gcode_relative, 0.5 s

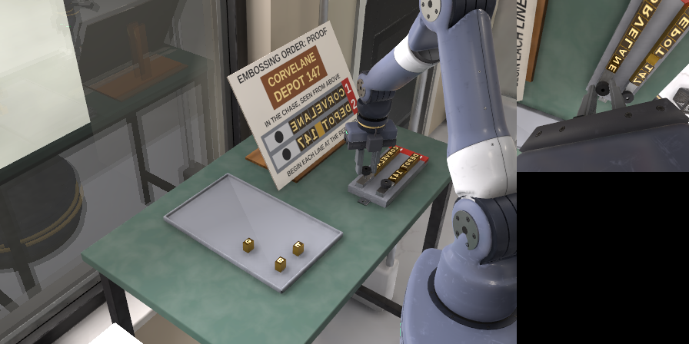R 309 -348 60, 0 -1 -100, -91 -41 0, 25. Base. Camera 212 780 874, 25 -76 -60, -95 -30 -2

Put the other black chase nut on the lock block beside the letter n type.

G91 G1 X-0.4 Y-0.6 Z-8.9 A0.0 B0.0 C0.0 S18.6
